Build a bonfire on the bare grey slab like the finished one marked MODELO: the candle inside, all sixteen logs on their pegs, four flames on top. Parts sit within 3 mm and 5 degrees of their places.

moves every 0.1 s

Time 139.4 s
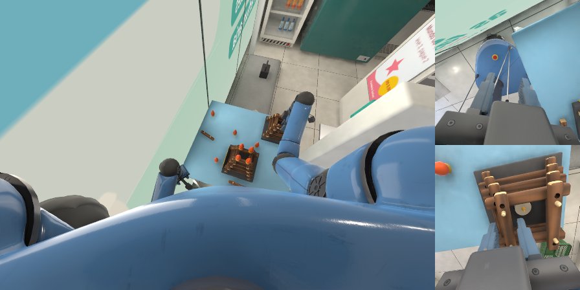C565 R600690360500600500533500595033e569644287 L454700284500600500581500559042e440649206

R484479500500501500500
R466478500500503500500
R452486500500504500500
R445499500500504500500
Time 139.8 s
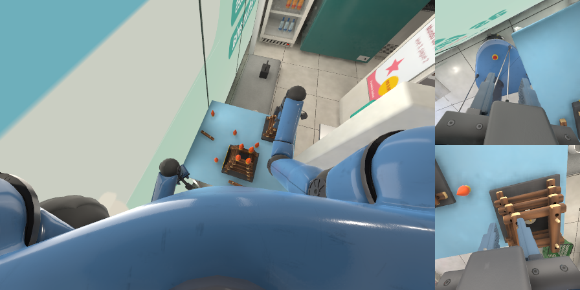C565 R583683360500600500537500593033e564645286 L454700284500600500581500559042e440649206

R443509500500504500500
R444513501500505501500
R445514501500505501500
R444514500500504501500
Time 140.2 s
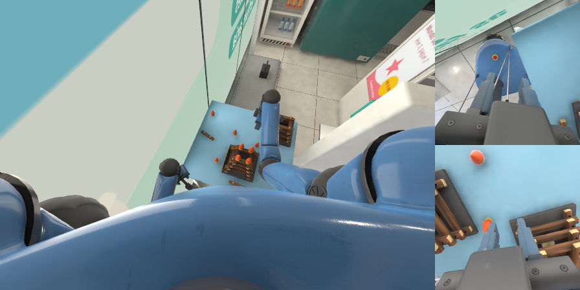C565 R558688360500600500543500590033e555648283 L454700284500600500581500559042e440649206

R444514500500504501500
R444514500500505500500
R443514501500505500500
R444514500500504501500
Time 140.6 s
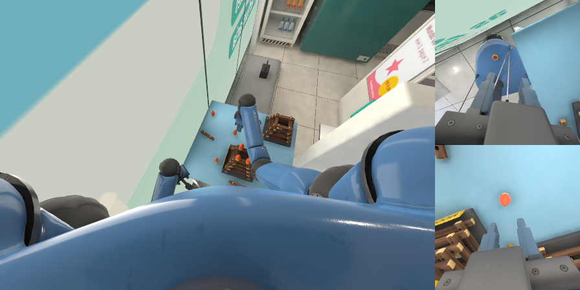C565 R533695360501600500550500587033e548648283 L454700284500600500581500559042e440649206

R444515500500504501500
R444515501500504501500
R445515501500504501500
R444515501500505501500
